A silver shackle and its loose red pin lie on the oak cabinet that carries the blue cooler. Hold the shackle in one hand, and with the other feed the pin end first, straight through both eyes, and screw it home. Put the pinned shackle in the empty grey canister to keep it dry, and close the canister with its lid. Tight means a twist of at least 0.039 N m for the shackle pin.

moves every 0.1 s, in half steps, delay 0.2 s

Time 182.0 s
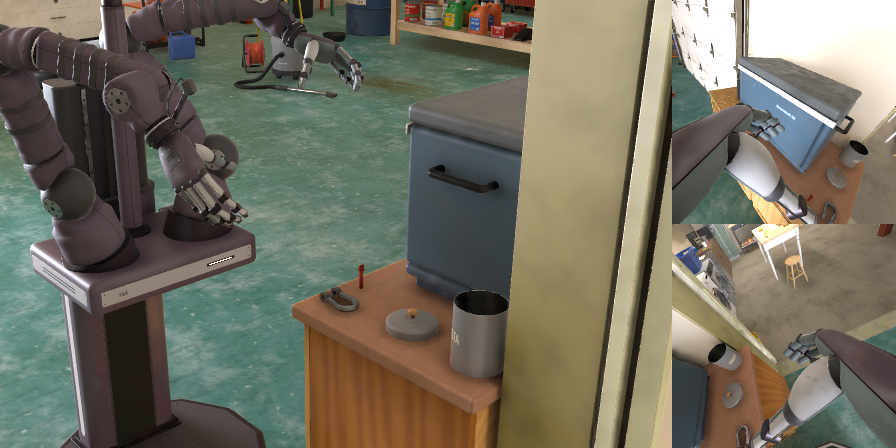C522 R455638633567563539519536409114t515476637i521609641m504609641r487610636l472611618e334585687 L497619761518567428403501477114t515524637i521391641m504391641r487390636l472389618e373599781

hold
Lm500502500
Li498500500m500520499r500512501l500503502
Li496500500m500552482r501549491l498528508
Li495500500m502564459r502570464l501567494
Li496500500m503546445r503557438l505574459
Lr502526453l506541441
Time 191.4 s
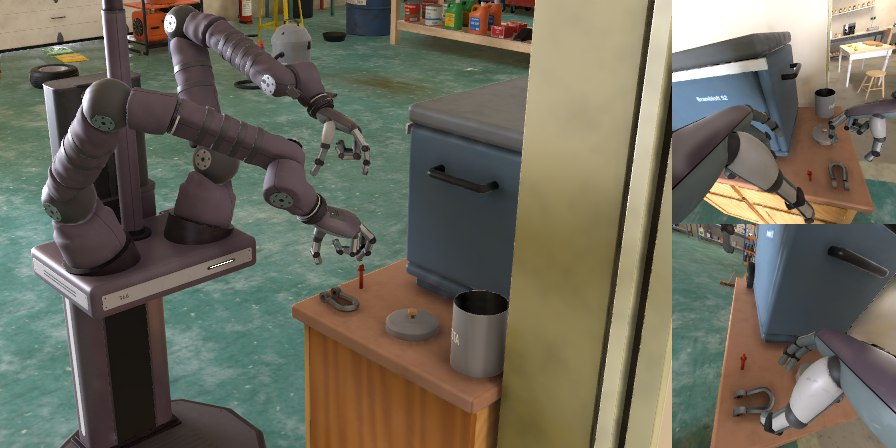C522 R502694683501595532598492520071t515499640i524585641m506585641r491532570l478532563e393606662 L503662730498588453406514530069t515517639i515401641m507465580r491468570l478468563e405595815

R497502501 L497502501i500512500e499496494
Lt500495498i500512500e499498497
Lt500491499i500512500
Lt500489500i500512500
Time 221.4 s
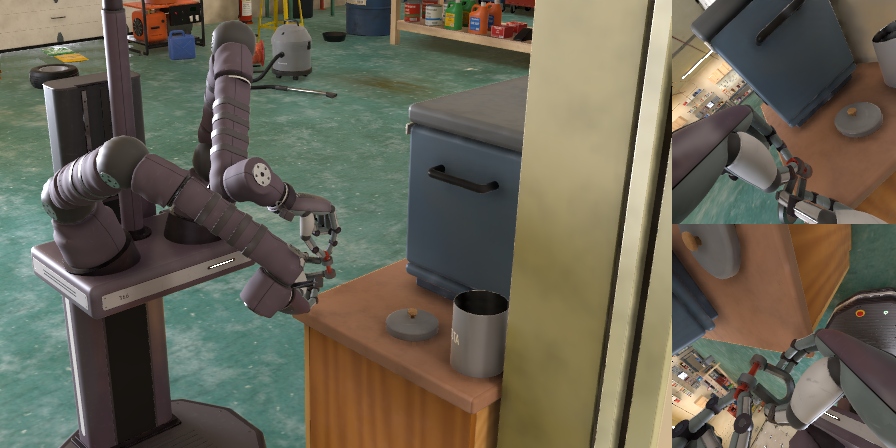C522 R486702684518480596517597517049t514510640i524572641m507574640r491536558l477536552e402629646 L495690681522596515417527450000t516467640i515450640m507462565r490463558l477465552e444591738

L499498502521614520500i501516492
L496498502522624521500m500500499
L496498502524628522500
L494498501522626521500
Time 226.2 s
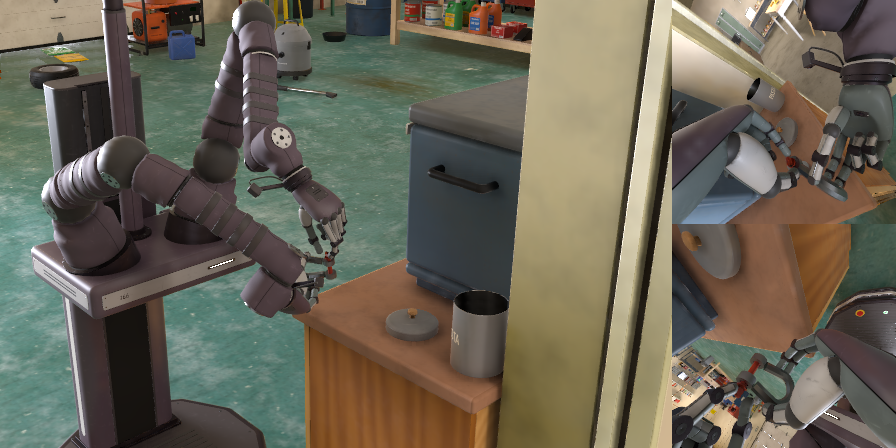C522 R486702684518480596516597517049t517509640i524572641m507573640r491536558l477536552e402629646 L495690681518597516424503565008t515475639i515440640m507465580r492468570l478468563e453586771

L497498501476374478500
L496500502476372478500
L494500501478372479500
L494500501483404485500
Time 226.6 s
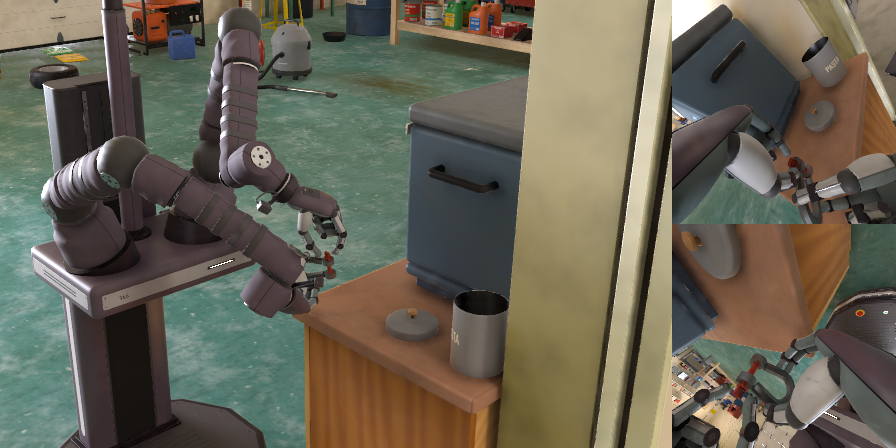C522 R486702684518480596516597517049t516509640i524572641m507573640r491536558l477536552e402629646 L495689681519597515402520495008t515475639i515440640m507465580r492468570l478468563e446587753

L494502501493446493500
hold
hold
hold
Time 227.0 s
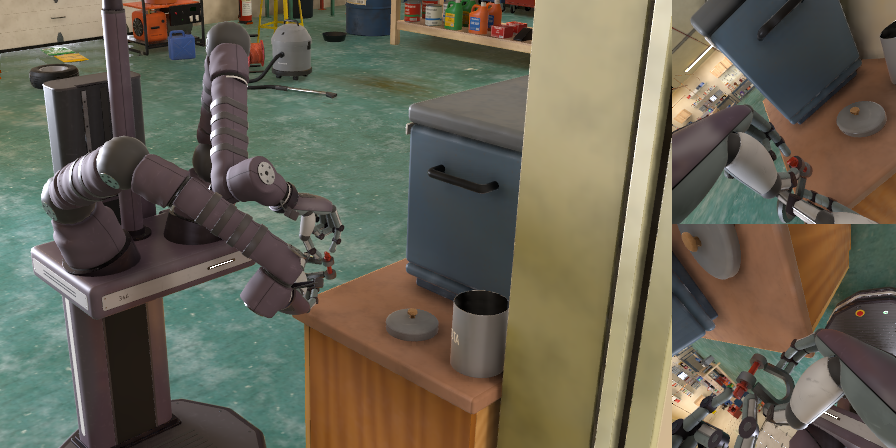C522 R486702684518480596516597517049t516509640i524572641m507573640r491536558l477536552e402629646 L495690681519597516420525445008t515475639i515440640m507465580r492468570l478468563e441592736

L497498501500504500500t500498500i500502500
L499498502502508501500t500495500i500504500
L499498502502512501500i500504500
L499500502502512501500t500496500i500505500
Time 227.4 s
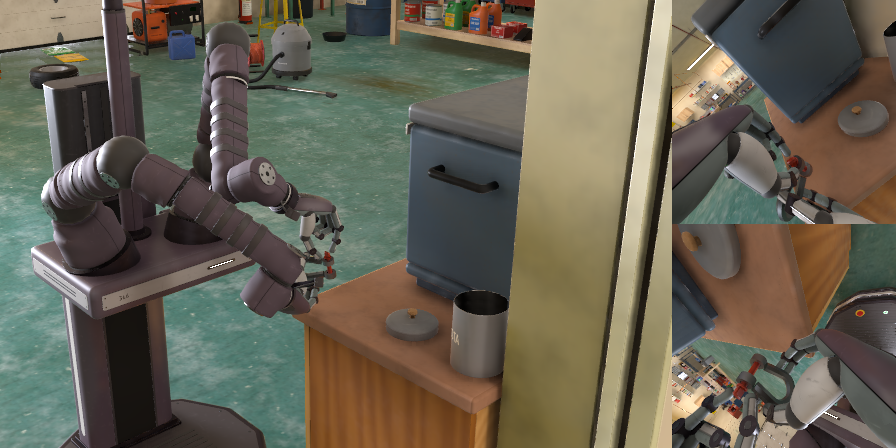C522 R486702684518480596516597517049t516509640i524572641m507573640r491536558l477536552e402629646 L495690681519597516420525445007t515475639i515441640m507465580r492468570l478468563e441592735

Rt500539490 L499498502501512503500t500496500i500505500
L499498502502518504500i500505500
L499498502509550508500t500496500i500505500
L499500502517588515500t500496500i500501500
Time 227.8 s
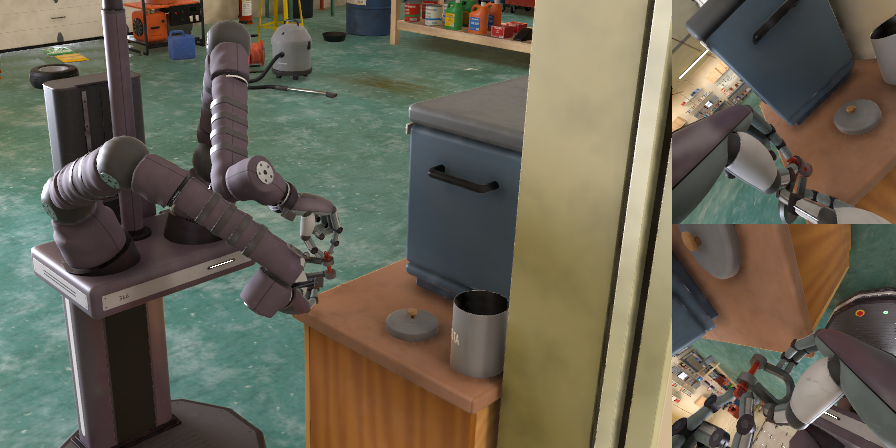C522 R486702684518480596516597517049t515509640i524572641m507574640r491536558l477536552e402629646 L495690681519597516416524452000t515469639i515447641m507465580r492468570l478468563e442591737

L498498503522614518500t500500499i500502499
L498500503522624521500t500495498i501508496m500500498r500500499l500500499
L498500503522626521500t501490497i502513495m500500496r500500496l500500497
L497500501522624521500t501486496i502514494m500500496
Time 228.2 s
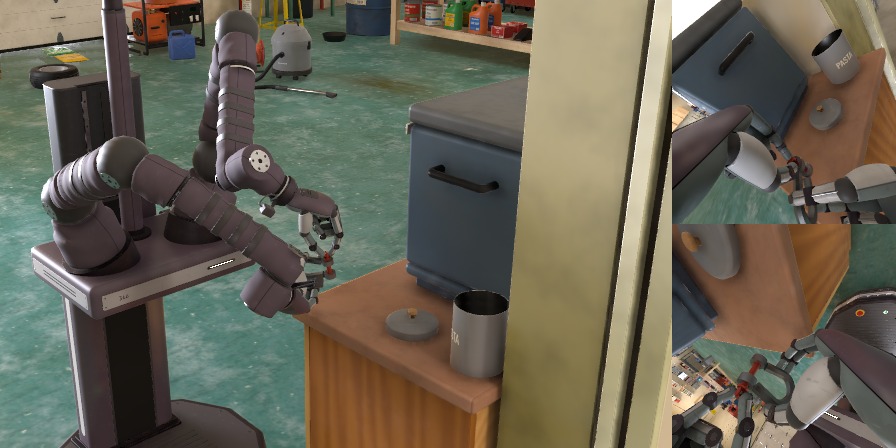C522 R486702684518480596516597517049t515509640i524572641m507574640r491536558l477536552e402629646 L495690681518597516402520494000t515467640i515448641m507465580r492468570l478468563e445587749

L496500502522614518500m500500496r500500496l500500497
L496498502518604516500i502514494m500500496r500499496l500499497
L498498503516592517500m500500496l500499497
L501498503512576515500m500500496r500499497l500499497
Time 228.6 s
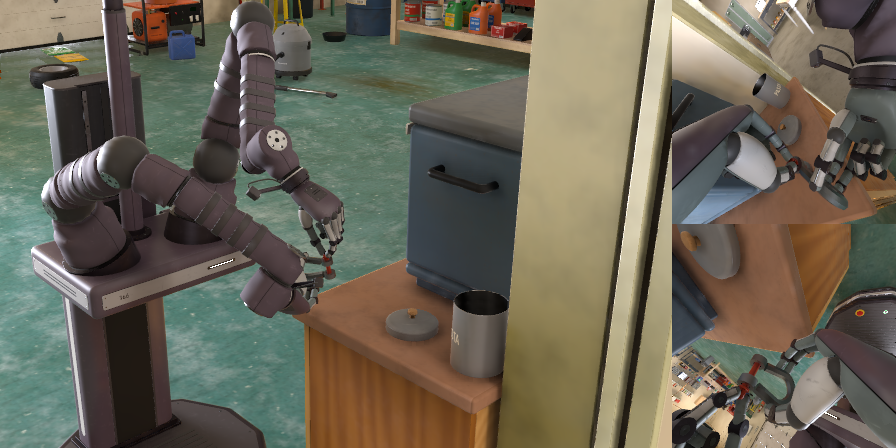C522 R486702684518480596516597517049t514510640i524572641m507574640r491536558l477536552e402629646 L495690681518597517429501571000t515466639i515450640m507465575r492468565l478468559e452586768

Rt505538491m499478492 L500500500512564512500m500500496r500499497l500499497
L499500502511558509500
L499500502511556509500m500499496r499499497l500499497
L499500502511558509500e523508489
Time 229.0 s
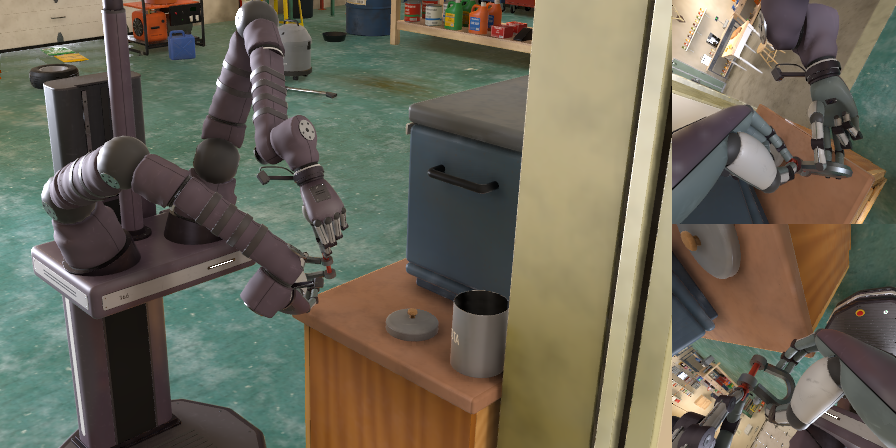C522 R486702684518480596516597517049t514510640i524572641m507574640r491536558l477536552e402629646 L495690681518597516469490595000t514466639i515450640m507465570r491466560l478466555e454586775

L497500501511558509500
L496500502511560509500i502513495m500499499r500498499l499499499e537516485
L494500501513560510500
L494500501513570513500
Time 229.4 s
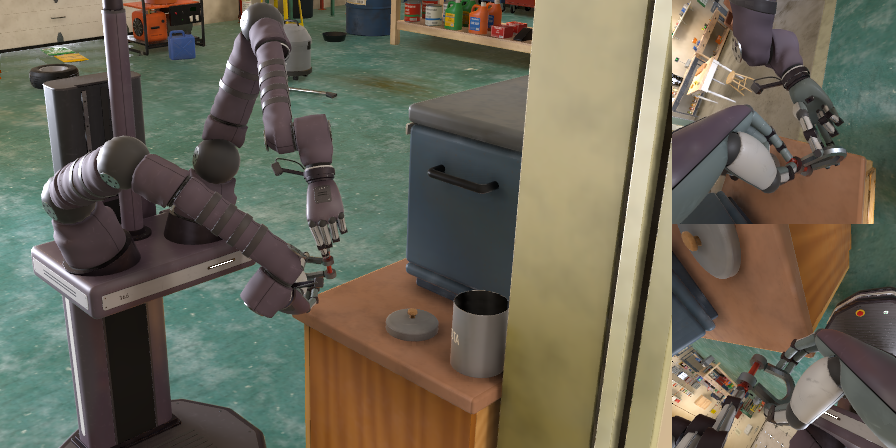C522 R486702684518480596516597517049t515509640i524572641m506574640r491536558l477536552e402629646 L495690681518597516499484599000t514466639i515451640m507464566r491465558l478465552e457587773

L496500500517586515500
L496500500519600519500
L497500501521612520500
L496500502521606520500
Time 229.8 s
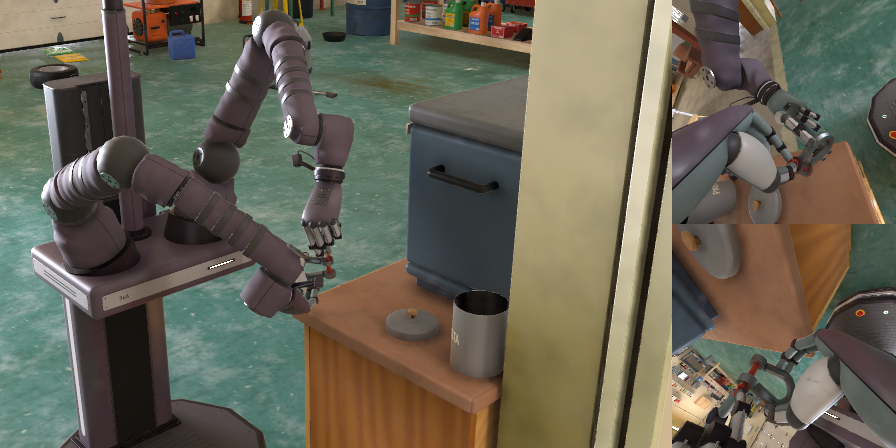C522 R486702684518480596516597517049t514509640i524572641m506574640r491536558l477536552e402629646 L495690681519597516548477584000t514467639i515451640m507463566r491463557l477465552e464590769

L498500503513572513500
Rt505539490 L498500503507534507500
hold
hold
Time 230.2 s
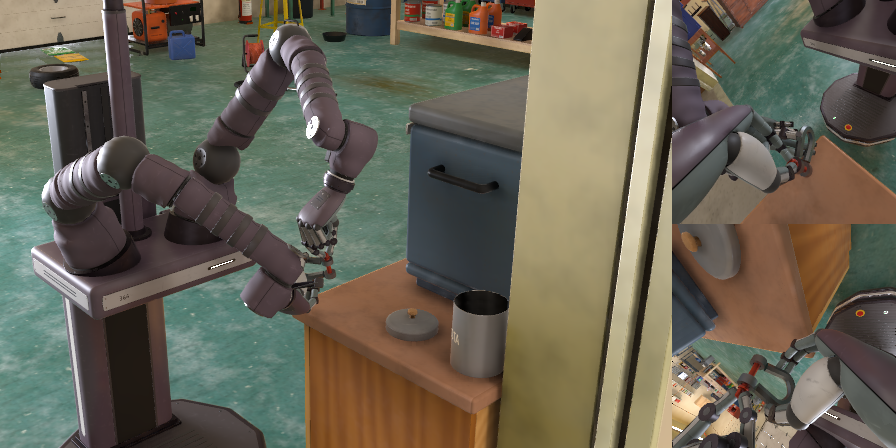C522 R486702684518480596516597517049t514510640i524572641m506574640r491536558l477536552e402629646 L495690681517597516587477543000t514467639i515451640m507463566r491463557l477465552e474597759

L497500501501500498500
hold
hold
L497500501498496499500t502491497i502508496
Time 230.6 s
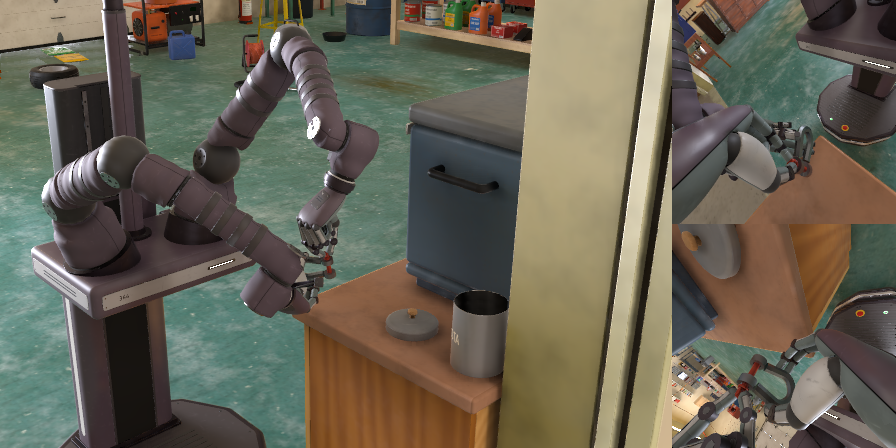C522 R486702684518480596516597517049t514510640i524572641m506574640r491536558l477536552e402629646 L495690681518597516588477541000t514467639i515451640m507463566r491463557l477465552e475598758

L497500501498492499500t500498499i500502499
L497498501499490497500t500501500i500498500
L497498501498482496500t500503500i500496500
L497498501489448491500t501505500i500492500m500501501r500501501l500501501
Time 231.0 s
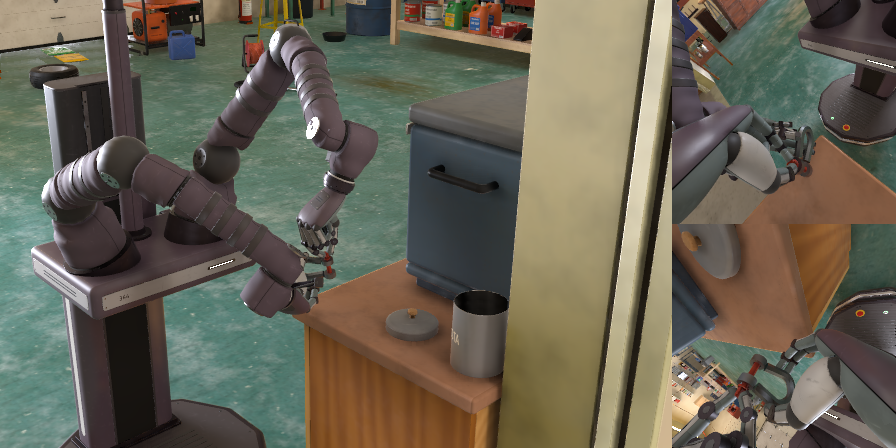C522 R486702684518480596516597517049t515510640i524572641m506574640r491536558l477536552e402629646 L495690681518597516587477543000t514468639i515451640m507463566r491463557l477465552e475598758

L499498502483412485500t501507500i500492501m500502506r500502506l501502505
L498498503480398483500t501506500m500501507r501504508
L498496503480400483500t500502500m500501507r501503508l500501506
L499498502480410483500t500499500i500499500m499500507r500502506l500501506
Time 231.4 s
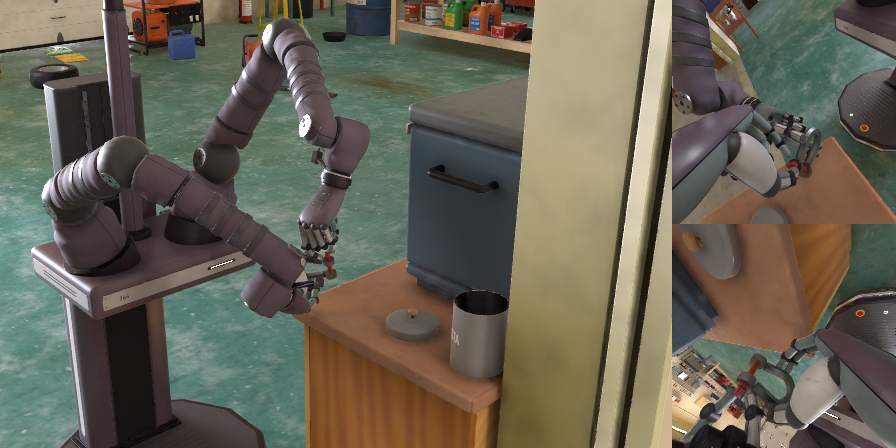C522 R486702684518480596516597517049t516509640i524572641m506574640r491536558l477536552e402629646 L495690681518597517564475573007t515475639i515442641m507465570r491465561l477466555e470594763

L500496500483422485500m499500503l500502505
L498496499484434488500m500500503r500500502e460482523
L498496499486442489500m500500503r500500501
L497498501487444490500r500500501e464486509
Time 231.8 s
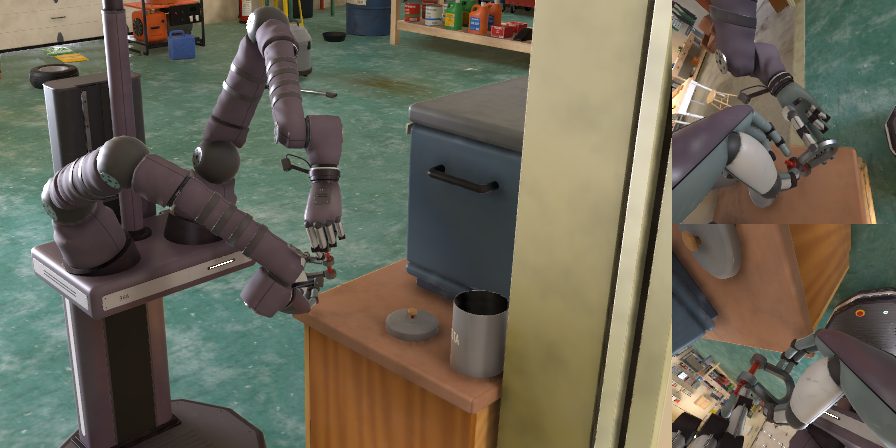C522 R486702684518480596516597517049t516509640i524572641m506574640r491536558l477536552e402629646 L495690681518597517520479596008t515476639i515441641m506465577r491468569l478468561e461589771

L497498501487444490500
L496498500489444491500
L496498500487444490500e480494497
L497498501488444488500
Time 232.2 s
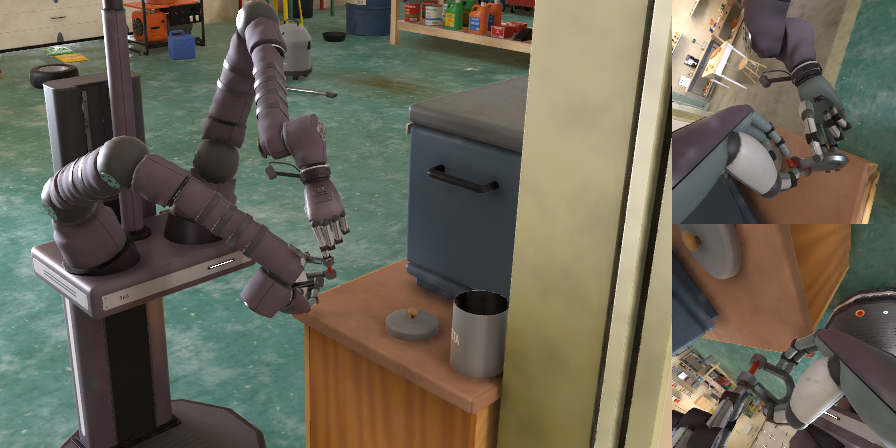C522 R486702684518480596516597517049t516509640i524572641m506574640r491536558l477536552e402629646 L495690681518597516480487597008t515475639i515440641m507465579r491468570l478469562e455586774

L497498501487440487500
L498496499485424486500
L498498499482410484500
L498496499478396482500
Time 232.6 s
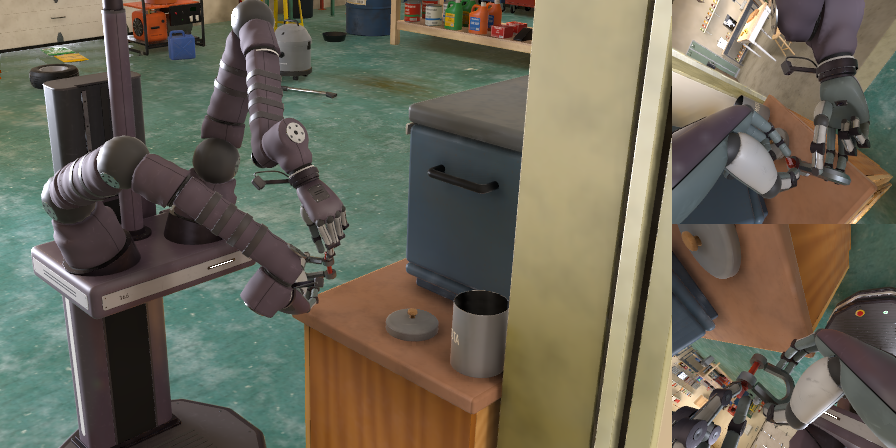C522 R486702684518480596516597517049t516509640i524572641m506574640r491536558l477536552e402629646 L495690682518597516446496584008t515475639i515440641m507465579r491468570l478469562e452585773

L498496499477384481500
L498498499476378478500
L497498501476374478500
L496500502478372479500
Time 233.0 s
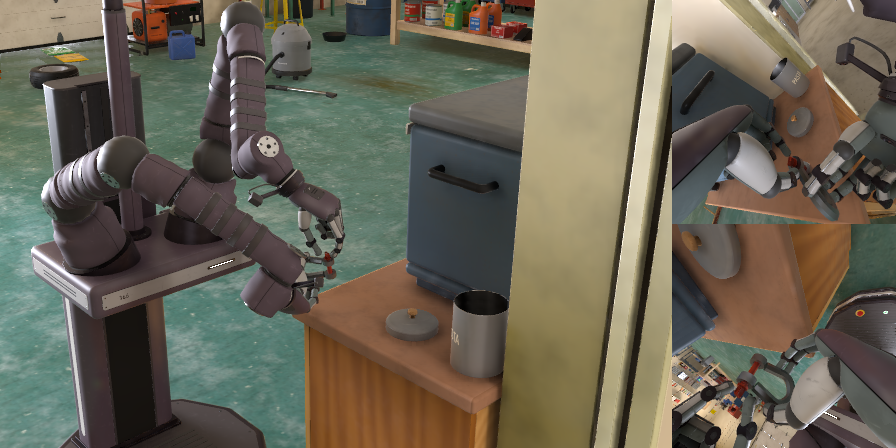C522 R486702684518480596516597517049t516509640i524572641m506574640r491536558l477536552e402629646 L495690681518597515406512533008t515475639i515440641m507465579r491468570l478469562e447585762

L494500501478374479500
L493502500483404485500
L494502501491446492500
hold
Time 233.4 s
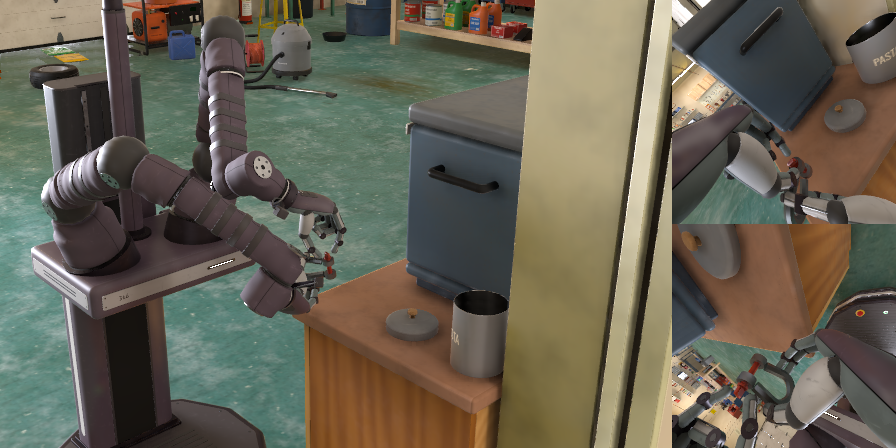C522 R486702684518480596516597517049t516509640i524572641m506574640r491536558l477536552e402629646 L495690681519597515413524457008t515475639i515440641m507465579r491468570l478469562e438589740

hold
hold
L499500502502504501500t500498500i500503500
L499498502502508501500t500495500i500506500
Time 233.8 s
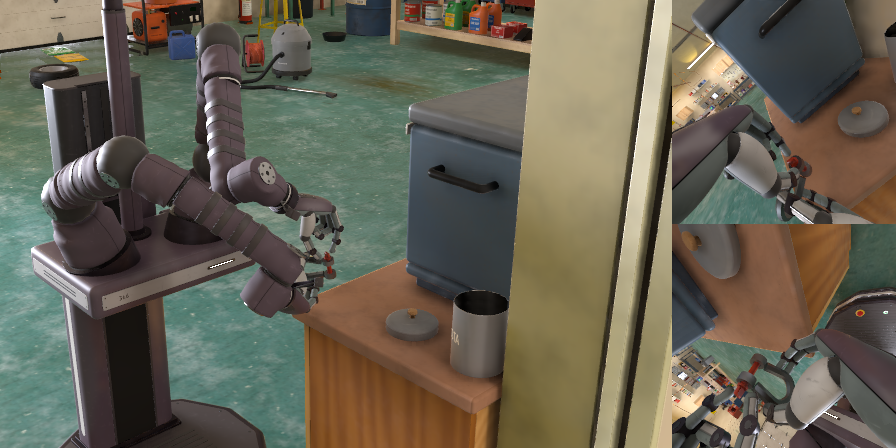C522 R486702684518480596516597517049t516509640i524572641m506574640r491536558l477536552e402629646 L495690681519597515421524444008t515475639i515440641m507465579r491468570l478469562e436592734

L499498502503510502500
L498498503503512502500t500496500i500506499
L499498502502512501500t500496500i500506499
L499498502502518504500t500496500i500506500
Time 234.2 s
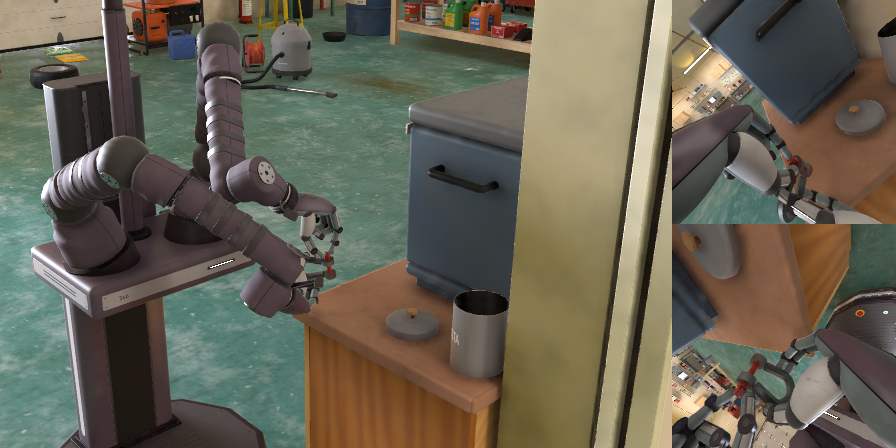C522 R486702684518480596516597517049t516509640i524572641m506574640r491536558l477536552e402629646 L495690681519597516418525448001t515471639i515446641m507465579r491468570l478469562e437592734

L499498502508550510500t500496500i500499500
L499500502517588515500t500496500i500499499
L498500503522614518500t500498499i501506498
L498500503522624521500t500494498i501513496m500500498r500499498l500499498
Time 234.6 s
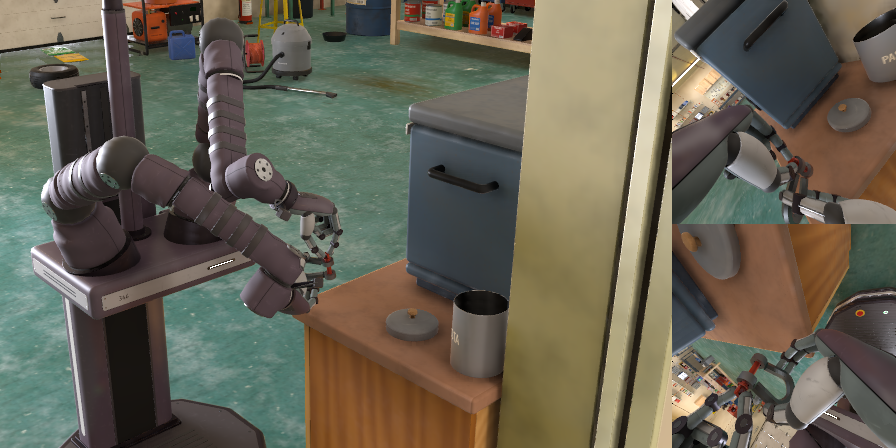C522 R486702683518480596516597517049t516509640i524572641m506574640r491536558l477536552e402629646 L495690681518597516408523467000t515467640i515447641m506465580r491468570l478469562e438590738

L497500501522626521500t501489496i503517493m500500496r500500496l500499497
L497500501522624521500t501487496i503516493m500500496r500500496
L496500502519614519500m500500496r500500496l500499497
L496498502517602518500m500500496r500499496l500499497
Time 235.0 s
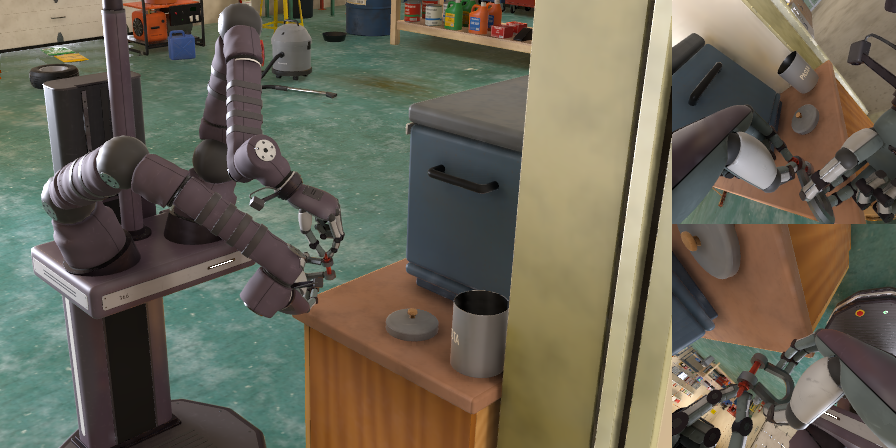C522 R486702684518480596516597517049t515509640i524572641m506574640r491536558l477536552e402629646 L495690681518597516410510541000t515466639i516450641m507465577r491468567l478468560e446585758

L496498502516590517500m500500496l500499497
L496498502513576513500m500500496r500499497l500499497
L497500501510564511500m500500496r500499497l500499497
L497500501510556511500
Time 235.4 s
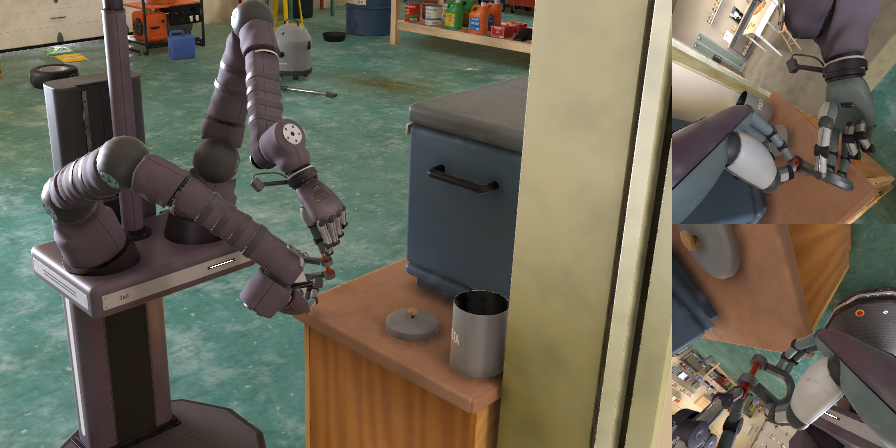C522 R486703684518480596516597517049t514510640i524572641m506574640r491536558l477536552e402629646 L495690681518597517450494587000t514466639i516450641m507465572r491467562l478466556e452585772

L499500502510554511500t503487496m500499497r500499497l500499498
L497500501511554509500e525508490
L497500501511556509500
L496500502511558509500t504487496m500499499r500498499l499499499e539514486
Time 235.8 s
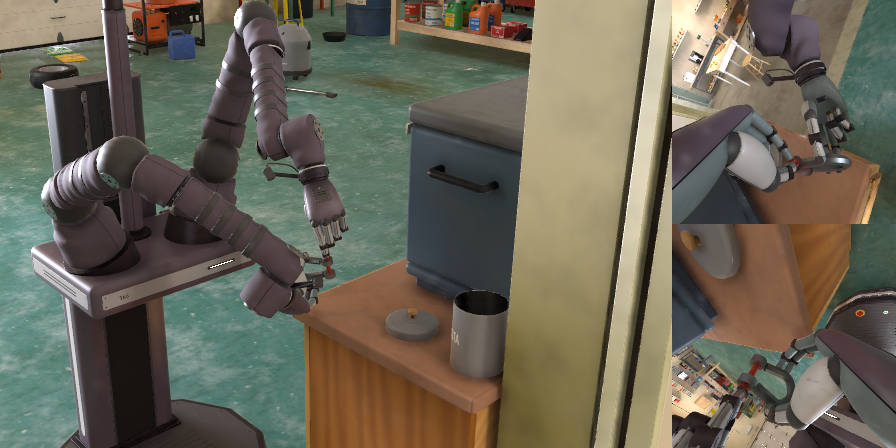C522 R486702684518480596516597517049t514510640i524572641m506574640r491536558l477536552e402629646 L495690681518597516480487597000t514466639i516450641m507464568r491466559l478465553e453586774

L494500501512560512500
L494500501513566513500
L494500501515580514500
L496500500517594518500
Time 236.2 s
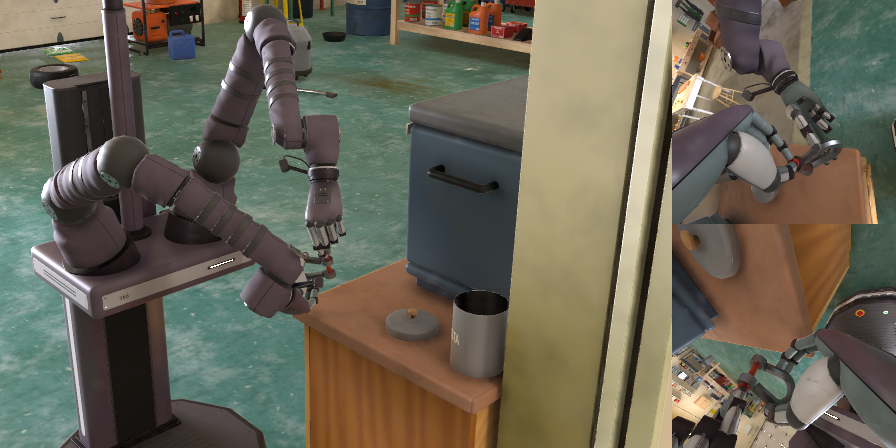C522 R486702684518480596516597517049t515510640i524572641m506574640r491536558l477536552e402629646 L495690681518597516520480596000t514466639i516451641m507463566r491463557l477464552e459588772

L496500500521608520500
L496500500522614521500
L496500502517586515500t504486495i501513494
Rt506539490
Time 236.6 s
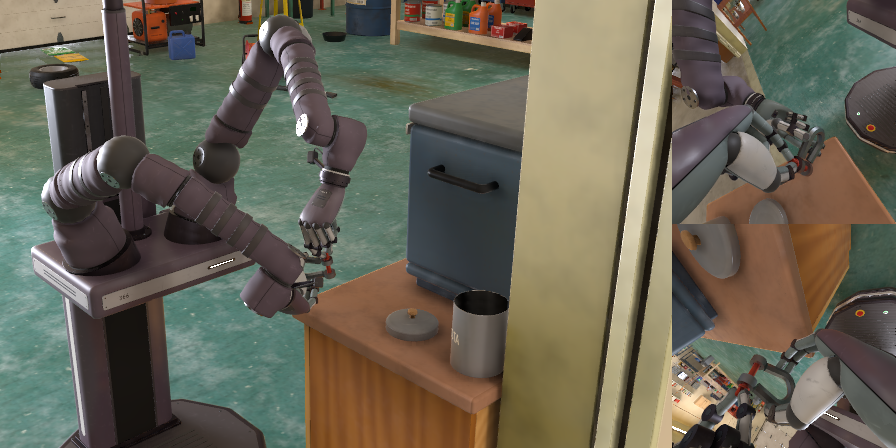C522 R486702684518480596516597517049t514510640i524572641m506574640r491536558l477536552e402629646 L495690681518597516572475565000t515467639i517451640m507463566r491463557l477464552e468593764

L498500503503514502500
hold
hold
L497500501499496497500t504488497i501510496
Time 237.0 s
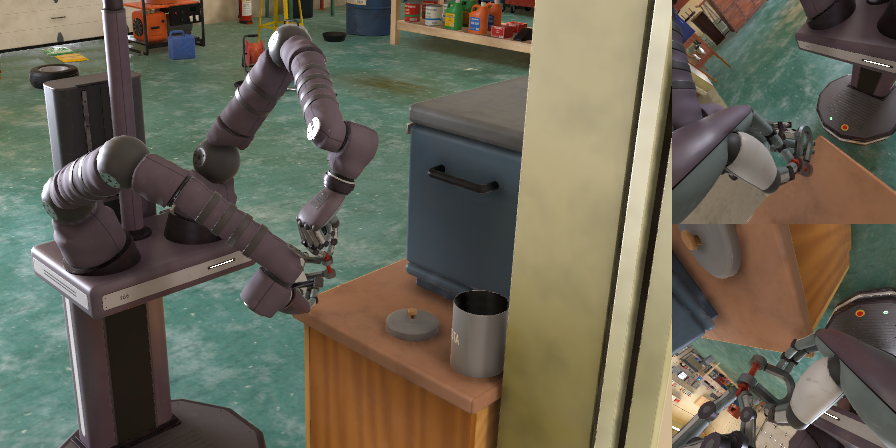C522 R486702684518480596517597517049t515510640i524572641m506574640r491536558l477536552e402629646 L495690681518597516588477541000t515467639i516452640m507463566r491463557l477464552e474597757

L497500501499490497500t501496499i500504499
L496498502498488496500t500501500i500499500
L498498503498480496500t500502500i500497500
L499500502490448489500t501504500i501495500
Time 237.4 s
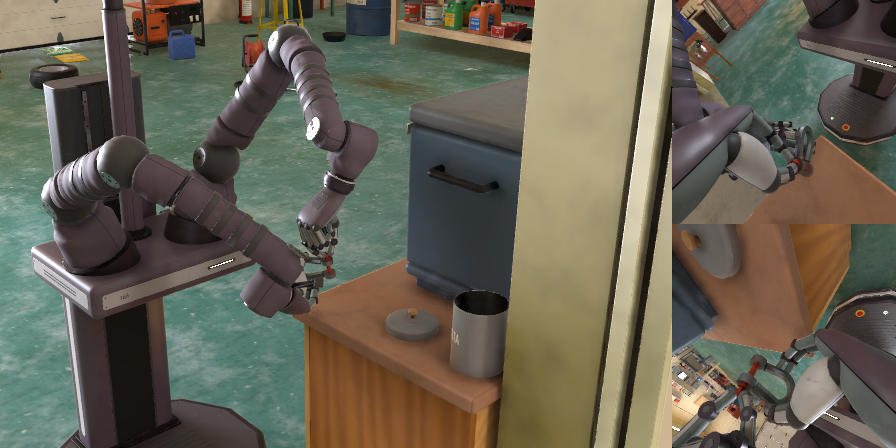C522 R486702684518480596516597517049t515510640i524572641m506574640r491536558l477536552e402629646 L495690681518597516587477543000t514469640i515452640m507463566r491463557l477464552e474597757

L499500502484412483500t502506499i500491500m500500502r500502505l501502504
L499498502479396480500t502506499m500502509r500502506l501502505
L501496503478398482500t501505500i499495500m500502510r500502506l500502505
L502496501480408483500t500500501m500501509r500501506l500501505
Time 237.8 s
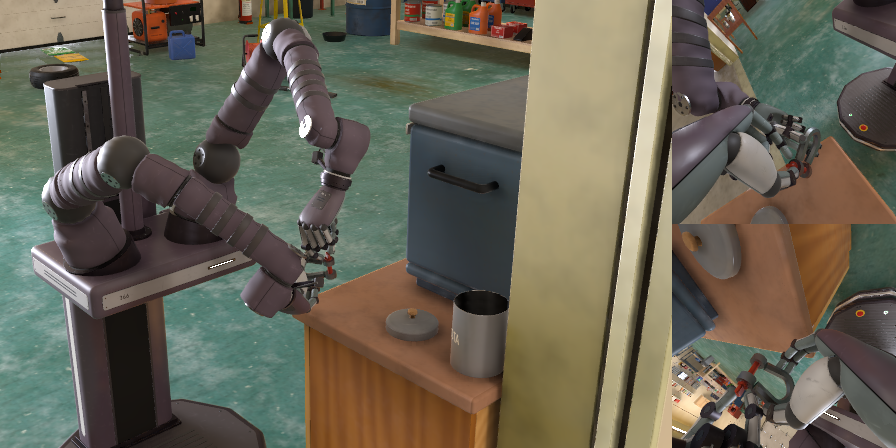C522 R486702684518480596516597517049t517509640i524572641m506574640r491536558l477536552e402629646 L495691681518597517565475572007t515475639i516444640m507463567r491465560l477465554e470594762

L500496500482422487500m500500505r500502506l500502505
L498496499484434488500r500502505l501502504
L497496501486442489500t500499500m500500502e463486517
L496498500488444488500l500500501
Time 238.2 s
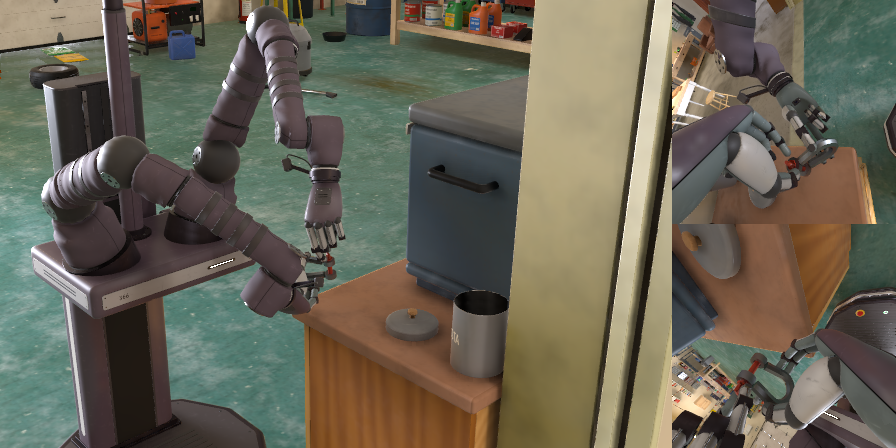C522 R486702684518480596516597517049t518509640i524572641m506573640r491536558l477536552e402629646 L495690681517597517516480597009t515476640i515441640m507465578r491467568l477468561e461588771

L496496500487446490500e466490505
L496498500487446490500
Rt501539490i497478493 L496498500487446490500
L497498501487444490500
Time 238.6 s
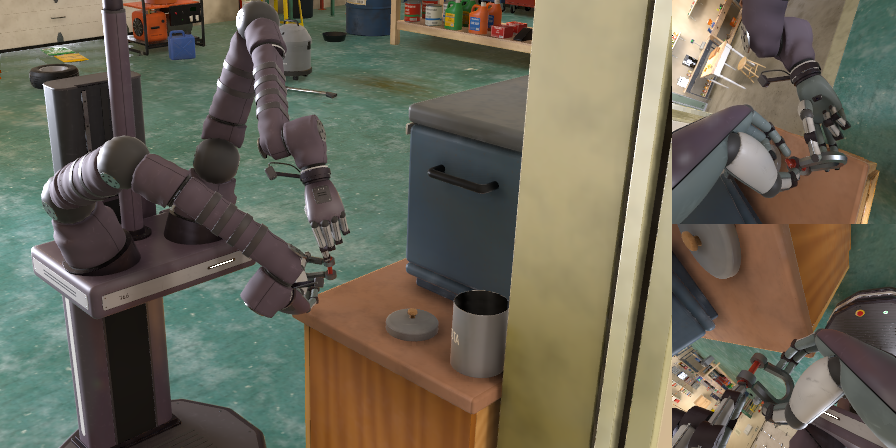C522 R486702684518480596516597517049t518509640i524572641m506573640r491536558l477536552e402629646 L495690681518597517481487597008t515476640i515441640m507465580r491468570l478468562e455586773

L498498499487442490500
L498498499484428488500
L498498499483414485500e472494450
Rt500539490m500480493 L498496499481398481500
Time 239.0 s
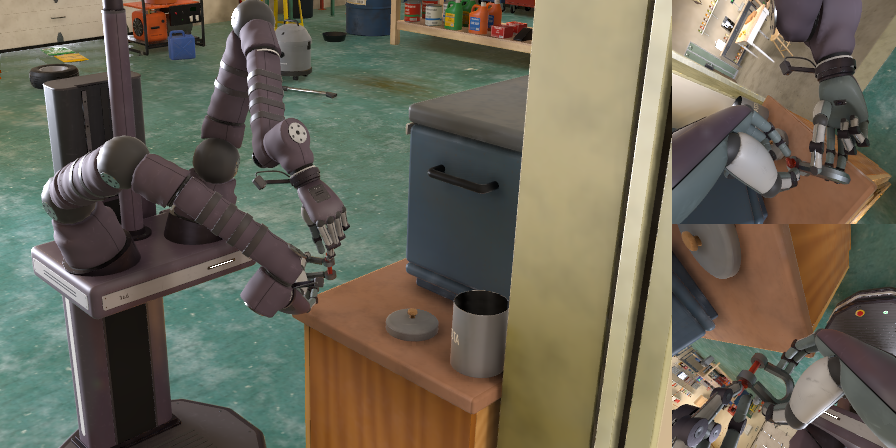C522 R486702684518480596516597517049t518509640i523572641m506573640r491536558l477536552e402629646 L495690681518597516452494588008t515476640i515441640m507465580r491468570l478468563e452585773

L498496499478386479500e442498399
L497496501476378478500
L497498501476374478500
L496498502476374478500
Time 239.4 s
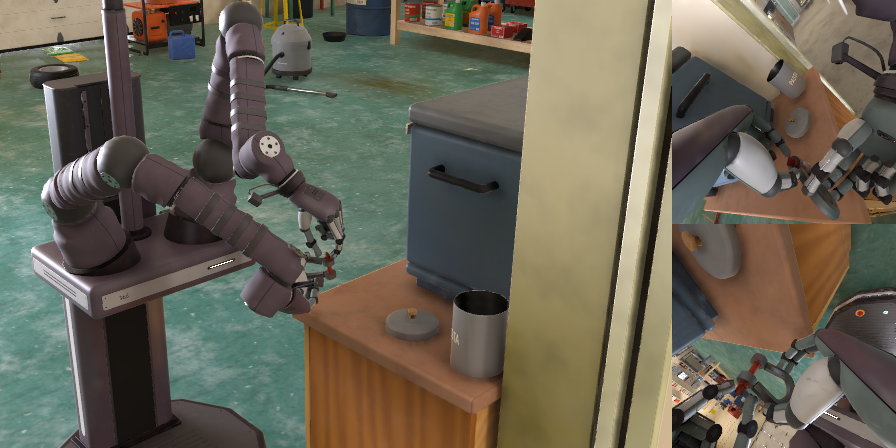C522 R486702684518480596516597517049t517509640i523572641m507573640r491536558l477536552e402629646 L495690681518597516411509546008t515476640i515441640m507465580r491468570l478468563e446585762

L494500501478372479500
L493502503482396484500
Rt500539491 L493504500489438491500
hold
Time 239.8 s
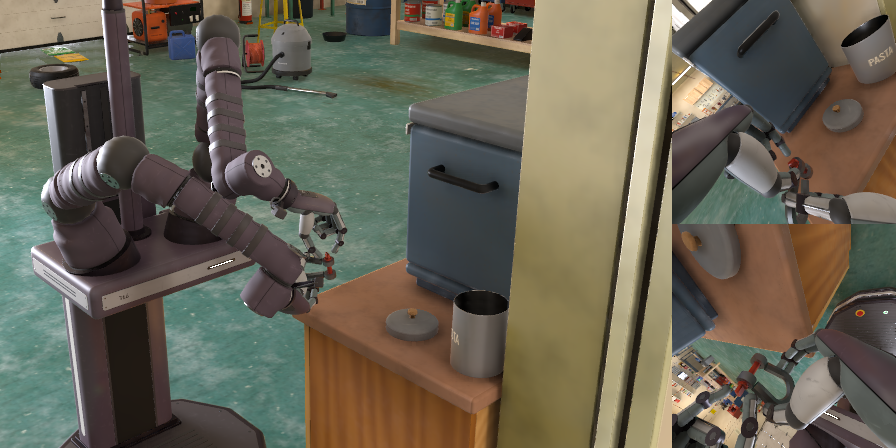C522 R486702684518480596516597517049t517509640i523572641m507574640r491536558l477536552e402629646 L495690681519597515411524460008t515476640i515441640m507465580r491468570l478468563e436589740

L496500502500494500500
hold
hold
L500498500502504501500t500494500i500504500
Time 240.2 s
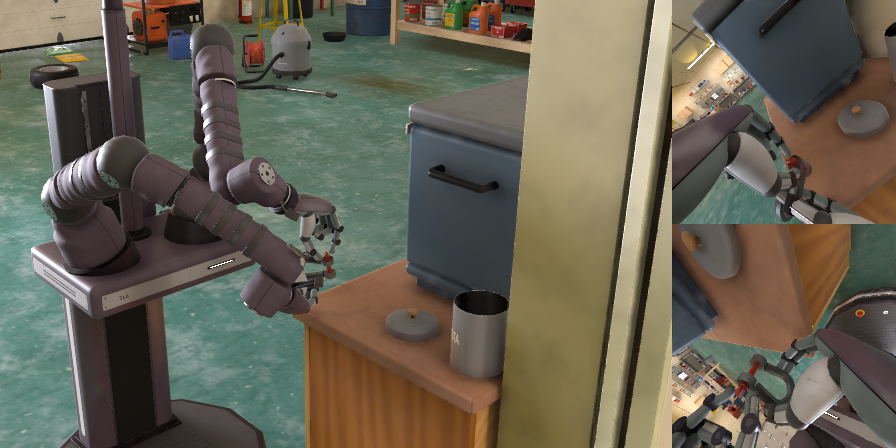C522 R486702684518480596516597517049t515509640i523572641m507574640r491536558l477536552e402629646 L495690681519597516421525444008t515476640i515441640m507465580r491468570l478468563e433592733

L500498500502508501500
Rt502539490i499479494 L501498503502510501500t500494500i500505500
L498498503501512503500t500495500i500505500
L499498502501512503500t500495500i500505500
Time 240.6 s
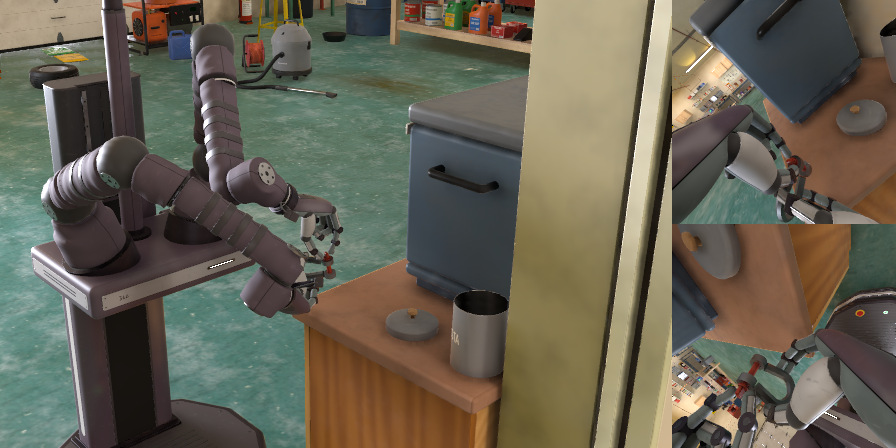C522 R486702684518480596516597517049t515509640i523572641m507574640r491536558l477536552e402629646 L495690681519597516419525447001t515471640i515444641m507465580r491468570l478468563e433592733

L499498502502518504500t500495500i500505500
L499500502509548508500t500495500i500500499
L499500502516584512500t500495498i501505497m500500499
L501498503520608517500t500491496i501511495m500500496r500499497l500499497
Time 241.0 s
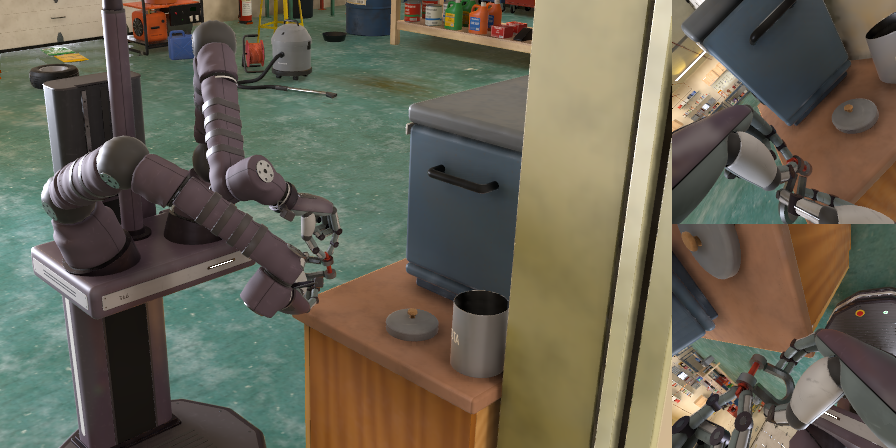C522 R486702684518480596516597517049t515509640i524572641m507574640r491536558l477536552e402629646 L495690681519597516415524453000t515466640i515448641m507465580r491468570l478468563e434591735

L498498503522616518500t501487495i502515494r500500496
L499500502522618521500m500500496r500500496l500500497
L496500502522618521500t501486495m500500496r500499496l500499497
L498500503521614520500m500500496r500499496l500499497
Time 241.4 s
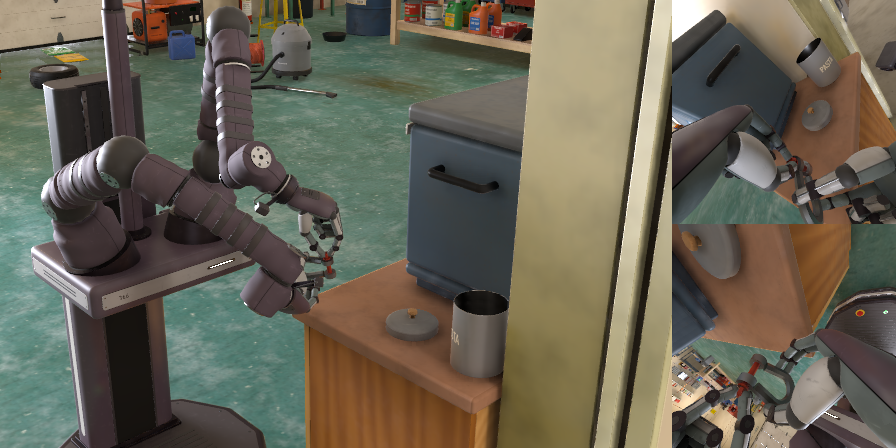C522 R486702684518480596516597517049t515509640i525572641m507574640r491536558l477536552e402629646 L495690681519597516403515519000t516465639i515449640m507465576r491468567l478467560e440586751

L498498503519610519500m500500496r500499497l500499497
L499498502516594517500m500500496r500499497l500499497
L499498502512576515500
Rt504539490 L497498501510562511500m500499496r500499497l500499497
